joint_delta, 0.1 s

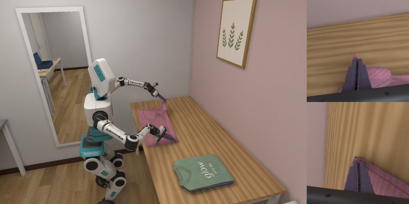R joints 74 51 -94 109 18 -58 173, 627 -226 31, 82 1 -57, -57 0 -82, 4. L joints 107 46 -105 89 66 -55 53, 695 271 179, 72 0 -69, 0 -100 0, 4. Torso joints 283. Base. Camera 173 -1545 1050, 19 88 -43, 97 -23 -3

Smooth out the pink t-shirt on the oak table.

R499500500500498500501498 L508525486551465505541498 B500500500
